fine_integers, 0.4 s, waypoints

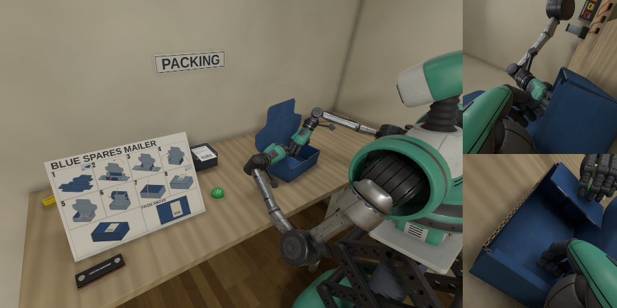R 545 -126 820, 7 -7 -99, -10 99 -8, 68, tips 15 4 125, 21 87 125, 4 87 125, -12 83 121, -27 83 111. L 518 65 878, 46 -60 -65, 22 79 -58, 64, tips 15 -2 126, 21 -80 126, 4 -81 125, -12 -78 122, -27 -80 110. Base. Camera -75 791 1456, 67 -52 -52, -60 -80 3
54545,-12609,82036,-1543,30642,-1159,6786,1487,424,12463,2113,8692,12468,397,8728,12520,-1246,8337,12149,-2668,8296,11088,51777,6460,87791,736,24621,-8793,6415,1516,-152,12581,2117,-8025,12562,389,-8109,12534,-1219,-7778,12182,-2741,-7965,10953,0,0,0

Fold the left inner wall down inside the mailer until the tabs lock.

54578,-12765,80905,-1539,30652,-1537,6812,1496,545,12481,2120,8887,12509,396,8576,12546,-1250,8317,12148,-2723,8540,10928,51929,6414,87530,730,24642,-8808,6020,1506,-406,12578,2118,-7811,12563,390,-7848,12535,-1218,-7577,12184,-2740,-7744,10953,11,-25,4
